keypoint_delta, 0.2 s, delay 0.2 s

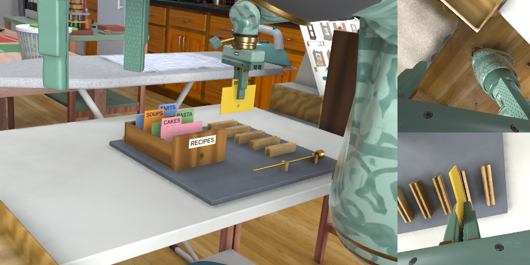R 126 283 1292, -1 100 0, -62 0 78, 3. L -87 87 474, 0 100 0, 43 0 90, 110. Base. Camera 407, 2 29 96, 100 -7 0

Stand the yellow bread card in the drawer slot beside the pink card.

R462454437505499507511499500 L500500500 B500500500
